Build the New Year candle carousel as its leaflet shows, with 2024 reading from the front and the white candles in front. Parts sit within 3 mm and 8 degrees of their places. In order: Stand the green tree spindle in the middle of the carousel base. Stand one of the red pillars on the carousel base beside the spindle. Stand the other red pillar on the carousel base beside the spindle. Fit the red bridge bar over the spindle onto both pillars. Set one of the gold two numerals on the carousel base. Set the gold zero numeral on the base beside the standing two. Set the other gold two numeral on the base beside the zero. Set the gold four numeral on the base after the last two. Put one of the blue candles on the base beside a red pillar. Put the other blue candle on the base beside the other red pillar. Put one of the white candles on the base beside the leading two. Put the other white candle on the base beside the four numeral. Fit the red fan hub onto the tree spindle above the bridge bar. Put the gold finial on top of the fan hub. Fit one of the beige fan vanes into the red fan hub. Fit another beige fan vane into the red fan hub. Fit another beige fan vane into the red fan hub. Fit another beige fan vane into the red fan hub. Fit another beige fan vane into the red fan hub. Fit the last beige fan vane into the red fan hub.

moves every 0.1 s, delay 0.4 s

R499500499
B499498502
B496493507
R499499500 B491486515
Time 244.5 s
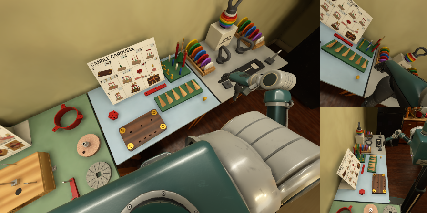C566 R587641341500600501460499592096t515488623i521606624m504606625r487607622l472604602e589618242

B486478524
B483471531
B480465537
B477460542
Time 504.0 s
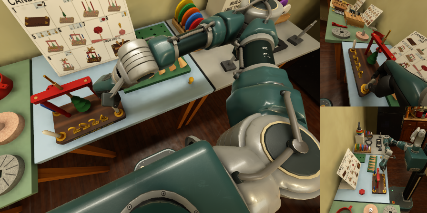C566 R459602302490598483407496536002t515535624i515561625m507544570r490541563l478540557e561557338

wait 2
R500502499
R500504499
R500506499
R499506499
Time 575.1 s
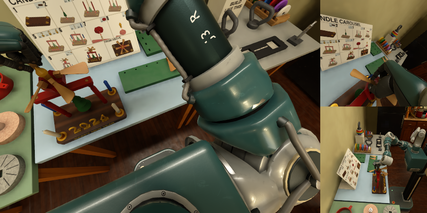C566 R421564312492599508563499577002t515534624i516558625m506544566r490541559l478540553e487509308

hold
hold
R501500499
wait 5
R502499498502501501500
R502500497504502503500t502504499i500496499
R502501497504502503500
R501502499
R500504499501501501500
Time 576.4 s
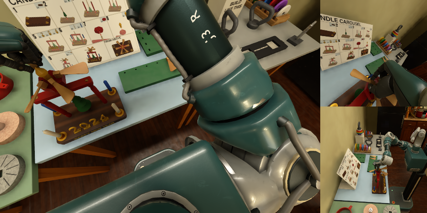C566 R421564311492599508563499577002t515534624i516558625m506544566r490541559l478540553e487509308

R500505499
hold
hold
hold
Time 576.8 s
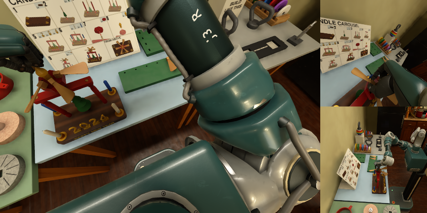C566 R421564311489599512565498576002t517534624i516558625m506544566r490541559l478540553e487509308

hold
Rt499504499
hold
hold
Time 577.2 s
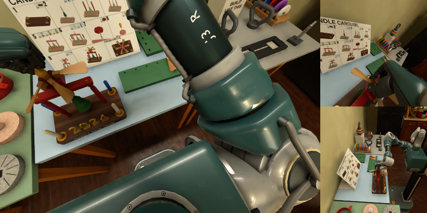C566 R421566311488598513566498575002t517534624i516558625m506544566r490541559l478540553e487509308

hold
hold
R500502499
R500504500
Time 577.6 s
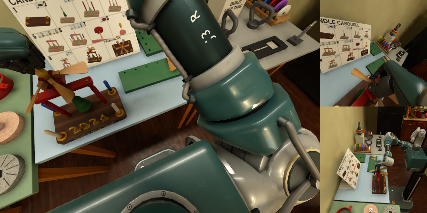C566 R421566311488598513566498575002t516534624i516558625m506544566r490541559l478540553e487509308

R501505500
R501504499
R501503499
hold
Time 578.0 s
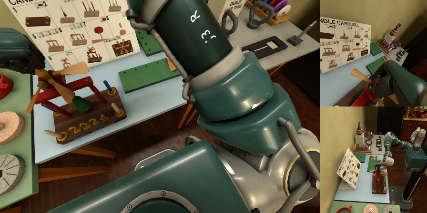C566 R421566311488598513566498575002t516534624i516558625m506544566r490541559l478540553e487510308

hold
hold
Rt500502500i500498500
Rt500501500i500499500
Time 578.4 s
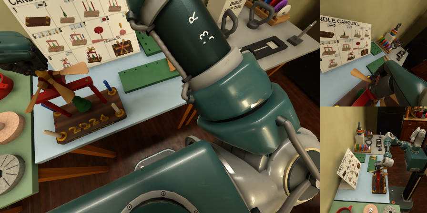C566 R421568311488598513566498575002t516534624i516558625m506544566r490541559l478540553e487510309

Rt500499500i500501500
Rt500498500i500502500
hold
hold
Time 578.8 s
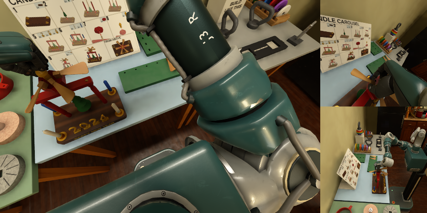C566 R421568311488598513566498575002t515534624i516558625m506544566r490541559l478540553e487510309

Ri500502500m500500502r500500502l500500502
Rm500500505l500500503
Rt500499500i500502500m500500505l500500503
Ri499502500m500500505r500500502
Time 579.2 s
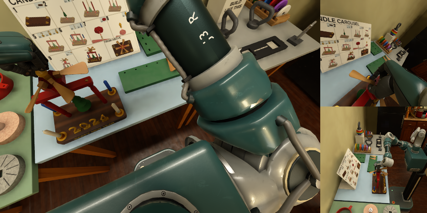C566 R421568311488598513566498575005t515532624i516560625m506544566r490541559l478540553e487510309

Rm500500502l500500502
Rm500500502r500500502
Rr500500502
R500495499r500500502l501500501
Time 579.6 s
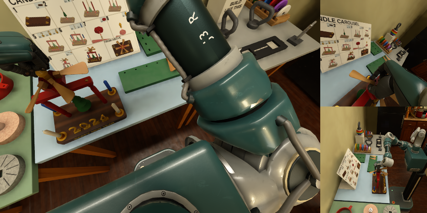C566 R421568311488598513566498575007t515531624i516562625m507543572r490541561l478540556e487510309

R500487499r500500502
R503477501t500497500i500502500
R509469505500501500500r500499501l500499501
R521472513499503499500r500499501
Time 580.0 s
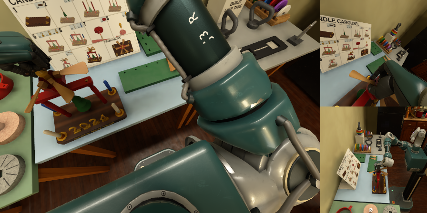C566 R421567311488598513566498575007t515531624i515563625m507543574r490541564l478540558e487510309

R535483523498505498500e530489516
R545494531498507498500e539492523
R551498535498508498500e545486517
R553501535498509498500e547475505
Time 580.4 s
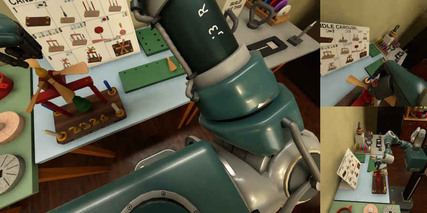C566 R425557314489599513567498574011t515528624i515565625m507543574r490540566l478539559e492506309

R553501535498509498500e545468492
R553509534498509498500e541477495
R552523535498508498500e538497509
R552538536497508498500e536512521
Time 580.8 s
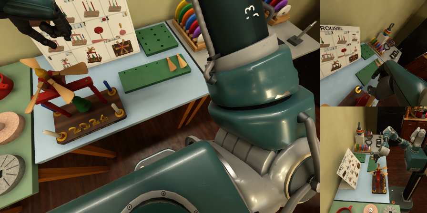C566 R445556327493599510574499567011t515528624i515565625m507544574r490540566l478539559e509499315

R552548536497508498500
R552552534498508498500
R552553533498508498500e534532526
R551553533498509499500
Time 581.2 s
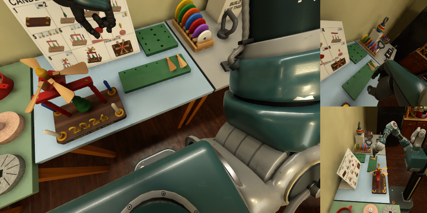C566 R469567345496600506583500556011t515528624i515565625m507544574r490540566l478539559e526496318

R551553534498509499500
R550552534498508499500e534541519
R548552533498507499500e536550519
R542545527498506499500e530546514
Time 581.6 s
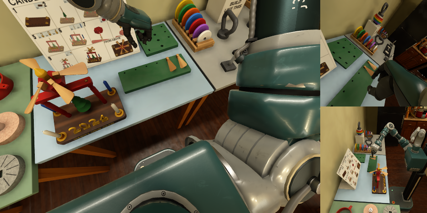C566 R491590359498600503589500546011t515528624i515565625m507544574r490540566l478539559e540508328

R529532519499505499500e520531507
R515518509e509520504
R505507503
hold
